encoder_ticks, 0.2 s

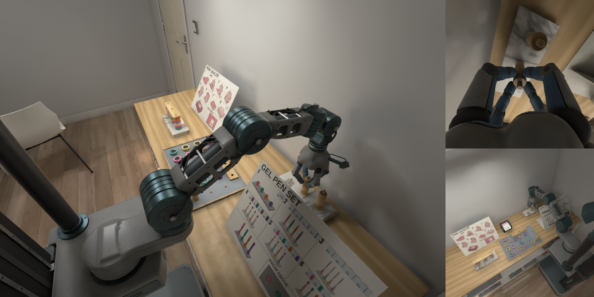R joints 5 -5 54 57 0 69 -156, 739 -14 108, 0 0 -100, -92 40 0, 26, tips 0 -22 158, 22 0 158, 0 23 158, -22 0 158. Torso joints 582. Base. Camera 218 -404 757, 31 71 -64, 89 -44 -5
2106,1990,2661,2697,2046,2834,271,26,0,-22,158,22,0,158,0,23,158,-22,0,158,582,0,0,2048

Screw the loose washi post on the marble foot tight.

2096,2002,2660,2699,2047,2833,346,9,0,-14,154,10,0,152,0,11,152,-10,0,152,582,0,0,2048
